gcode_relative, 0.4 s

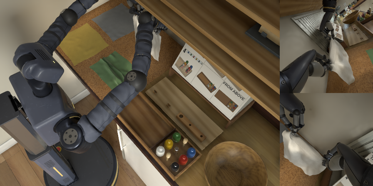R 699 102 245, 8 3 -100, 95 29 9, 0, tips 15 39 125, 24 51 126, 8 50 126, -10 43 56, -22 42 51. L 691 283 229, 13 -24 -96, -47 84 -27, 0, tips 19 -52 120, 28 -58 127, 6 -49 123, -10 -43 56, -22 -42 51. Base. Camera 67 -691 1332, 27 42 -87, 84 -55 0

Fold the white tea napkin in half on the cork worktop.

T1 G91 G1 X5.8 Y-1.5 Z-11.4 A0.1 B-0.6 C0.0 S0.0
T2 G91 G1 X7.3 Y-1.3 Z-14.8 A0.2 B0.1 C-0.3 S0.0
